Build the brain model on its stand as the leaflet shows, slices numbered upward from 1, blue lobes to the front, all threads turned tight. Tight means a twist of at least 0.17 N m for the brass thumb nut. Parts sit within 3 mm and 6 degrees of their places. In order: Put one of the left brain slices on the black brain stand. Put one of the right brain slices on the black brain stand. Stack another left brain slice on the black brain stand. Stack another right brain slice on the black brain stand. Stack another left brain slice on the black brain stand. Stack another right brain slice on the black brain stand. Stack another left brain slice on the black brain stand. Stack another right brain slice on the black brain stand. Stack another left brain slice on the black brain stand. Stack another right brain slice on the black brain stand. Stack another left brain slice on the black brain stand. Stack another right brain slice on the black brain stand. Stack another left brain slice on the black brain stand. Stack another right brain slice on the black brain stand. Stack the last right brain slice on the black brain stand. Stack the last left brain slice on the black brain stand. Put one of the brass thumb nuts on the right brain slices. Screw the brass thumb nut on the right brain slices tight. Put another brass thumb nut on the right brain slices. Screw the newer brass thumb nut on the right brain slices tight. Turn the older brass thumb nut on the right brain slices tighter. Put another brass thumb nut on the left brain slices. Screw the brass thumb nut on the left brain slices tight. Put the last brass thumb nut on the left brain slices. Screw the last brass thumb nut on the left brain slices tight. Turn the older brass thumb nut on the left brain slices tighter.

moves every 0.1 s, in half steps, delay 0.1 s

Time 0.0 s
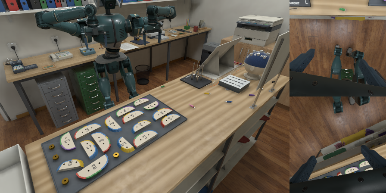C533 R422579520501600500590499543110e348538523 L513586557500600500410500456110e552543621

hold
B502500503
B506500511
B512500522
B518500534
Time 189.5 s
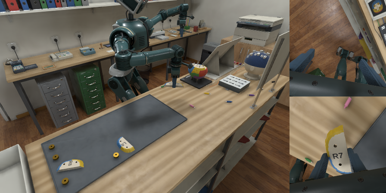C533 R547626480501600507483507402048e477575449 L581590634501600500488500401110e543558695

R578466592500534498500
R578468592500536498500
R578468592500536500500
R578470592500534500500
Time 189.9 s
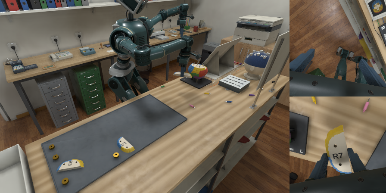C533 R565619500503600506458506410048e500572457 L581590634501600500488500401110e543558695

R578476592500532498500
R580486594500528498500
R582496592502526498500
R584504592500524498500
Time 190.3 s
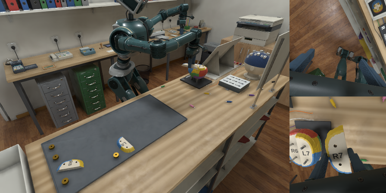C533 R583613521503600505437506422048e521569474 L581590634501600500488500401110e543558695

R580508586500522498500
R572508576500518498500
R558506559500514498500
R543506543500510498500
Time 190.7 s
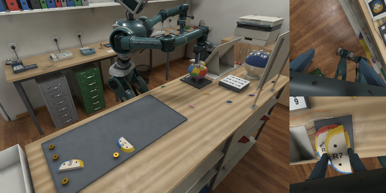C533 R600615540504600505425506434048e535568497 L581590634501600500488500401110e543558695

R529504525500506498500
R512502510
R502500500500502498500
hold
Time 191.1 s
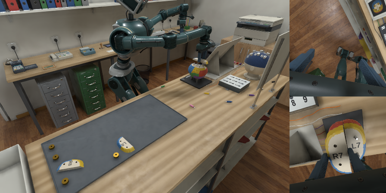C533 R606615547505600504422506438048e538568509 L581590634501600500488500401110e543558695

hold
R500500498502500498500
R500500498506500494500
R498504498506498492500
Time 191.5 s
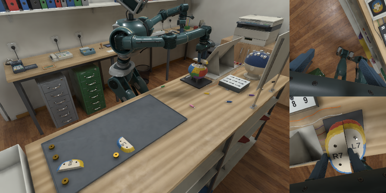C533 R606615547506600505421508439048e538568507 L581590634501600500488500401110e543558695

R498508500504498496500
R500510502
R500510500
R500512500
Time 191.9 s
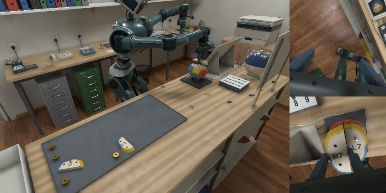C533 R606617547510599508422513439048e537570503 L581590634501600500488500401110e543558695

R500512500
R500510500
R500510500
R500510500
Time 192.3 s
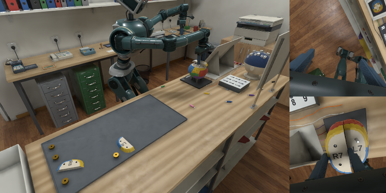C533 R606619547510599508422512439048e537571503 L581590634501600500488500401110e543558695

R500510500
R500508500
hold
hold
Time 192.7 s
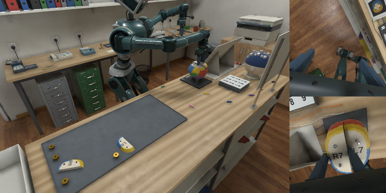C533 R606622547510599508422512439048e537572503 L581590634501600500488500401110e543558695

hold
hold
R498500500500500500510
R498500500500500500507
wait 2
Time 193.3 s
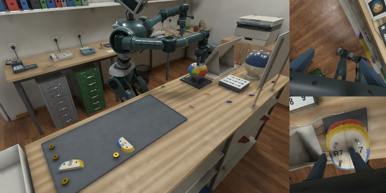C533 R606622547510599508422512439058e537572503 L581590634501600500488500401110e543558695

R500494498
R496474494
R482462484
R453474463
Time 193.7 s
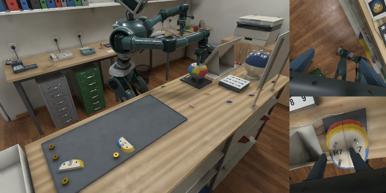C533 R606619546510599508422512439055e537571502 L581590634501600500488500401110e543558695

R424490440
R406496424e439496386
R400500419e427496390
R402506415500494502500
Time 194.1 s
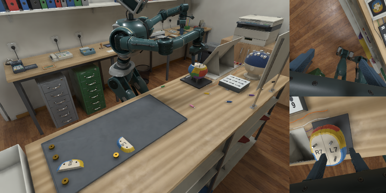C533 R591615534511599508422513439055e528569483 L581590634501600500488500401110e543558695

R406512410500486504500
R410514406498482504500
R411520404498480504500
R411520402498478504500
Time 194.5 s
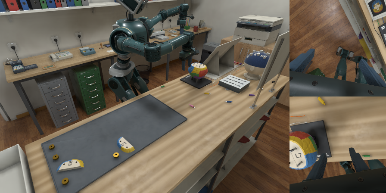C533 R570617515509599508427512432055e508571462 L581590634501600500488500401110e543558695

R411520402498478504500
R413520404498480502500
R413520404498480502500
R413520404498478502500
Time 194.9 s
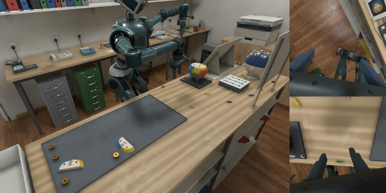C533 R550622493507599508439510422055e483574450 L581590634501600500488500401110e543558695

R413520404498478504500
R413518404496480504500
R413518404496480502500
R413520402498480502500
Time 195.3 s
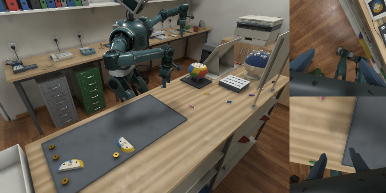C533 R531626472504600507452508413055e457574448 L581590634501600500488500401110e543558695

R413520402498480502500
R415518404496478502500
R415518404496478502500e427494526
R415518404498480500500e437498526
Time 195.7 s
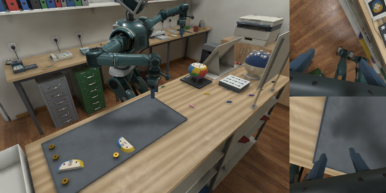C533 R511630451502600506467506406055e435572452 L581590634501600500488500401110e543558695

R415518404498480500500e447496525
R413520404496478502500e459498521
R413520404496478502500
R415518404496480500500
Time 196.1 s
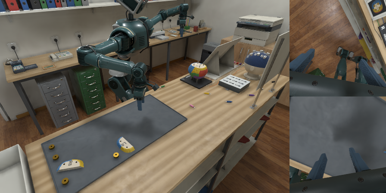C533 R492635429501600505482505402055e424571458 L581590634501600500488500401110e543558695

R413518404496480500500
R413518404498478502500
R415520402498478502500
R415520402496478500500e518510488
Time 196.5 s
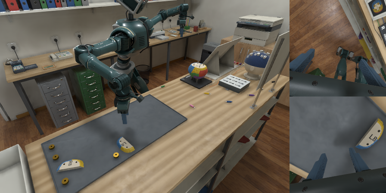C533 R472639408500600503498503400055e421570460 L581590634501600500488500401110e543558695

R418518406496480500500e528512483
R426518416496482500500e537510479
R440520430498484500500
R461524451498488502500
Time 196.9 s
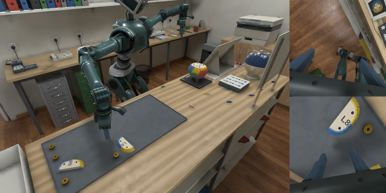C533 R454643388501600501512501401055e427572456 L581590634501600500488500401110e543558695

R477524471
R492514484498498500500
hold
hold
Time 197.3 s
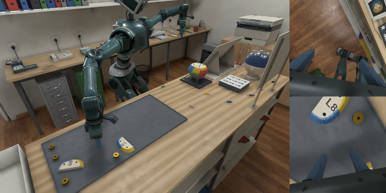C533 R447647381500600500518500402055e435574452 L581590634501600500488500401110e543558695

hold
B499499500
B497495500
B492488500
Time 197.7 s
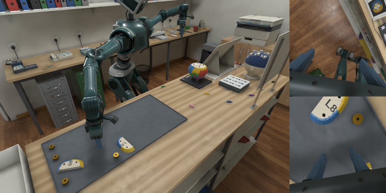C533 R447647381500600500518500402055e435574452 L581590634501600500488500401110e543558695

B488481500
B484475500
B481471500
B479469500
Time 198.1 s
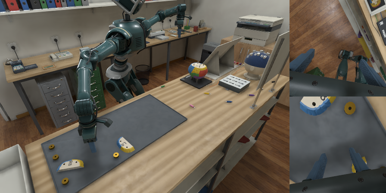C533 R440647375500600500518500402055e428574447 L574590628500600500488500401110e536558689

B479468499
B479469499
B481471500
B485476500
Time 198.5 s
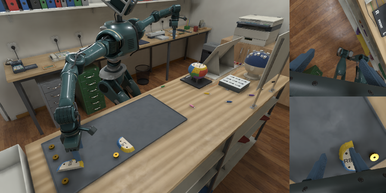C533 R427647364500600500518500402055e415574436 L561590617501600500488500401110e523558679

B488482500
B492489500
R500498502
hold
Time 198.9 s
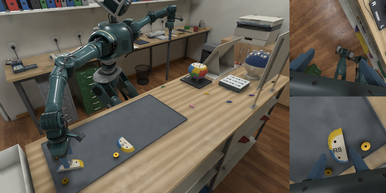C533 R419648358500600500518500402055e407574430 L553590611501600500488500401110e515558672

hold
hold
hold
hold
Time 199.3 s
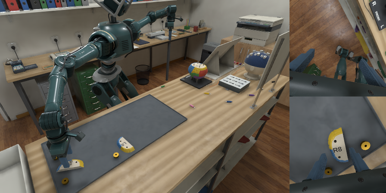C533 R419647358500600500518500402055e407574430 L553590611501600500488500401110e515558672

hold
R500522502
R500542502
R500544502
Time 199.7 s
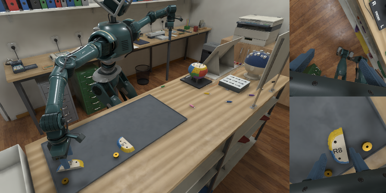C533 R419651358500600500518500402055e407574429 L553590611501600500488500401110e515558672

R500534500
R498518500
R500506500
hold
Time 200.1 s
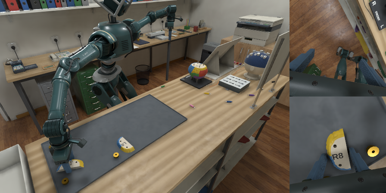C533 R419656358500600500518500402055e411576428 L553590611501600500488500401110e515558672

hold
R500502500500500500460
R500502500500500500460
R500502500500500500460
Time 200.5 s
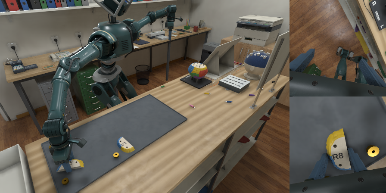C533 R419656358500600500518500402047e411576428 L553590611501600500488500401110e515558672

R500504500500500502490
R500506500500500502490
R500502500500500500490
R500500500500500500490
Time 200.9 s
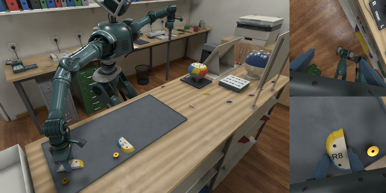C533 R419656358500600500518500402045e411576428 L553590611501600500488500401110e515558672

R502498500
R502496500
R500496500
R500496500
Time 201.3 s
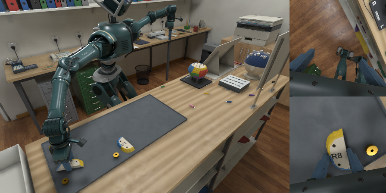C533 R419655358500600500518500402043e410575428 L553590611501600500488500401110e515558672

hold
R500498500500500500490
R500498500
R500496500
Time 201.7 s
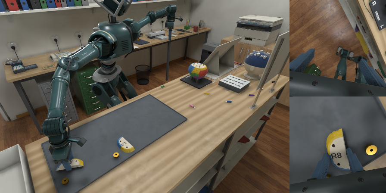C533 R419654358500600500518500402042e410575429 L553590611501600500488500401110e515558672

R500492500
R500492500
R500494500
R500498500
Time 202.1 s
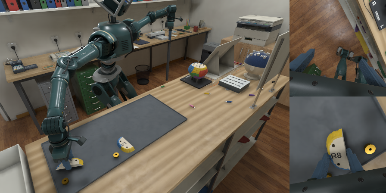C533 R419653358500600500518500402042e409575429 L553590611501600500488500401110e515558672

hold
hold
R502478504
R510456510
R533458535502506500500
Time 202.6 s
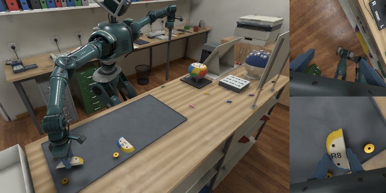C533 R419650359500600500517500402042e407574429 L553590611501600500488500401110e515558672

R560470562502512500500
R578474580502516500500e449490525
R586474592504516498500e463496521
R588476594504516498500e474498515
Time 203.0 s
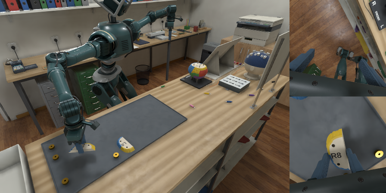C533 R433643373500600501508501400042e396571434 L553590611501600500488500401110e515558672

R589478596504518500500
R589478596506518500500
R589480596506518498500
R591480596506518498500
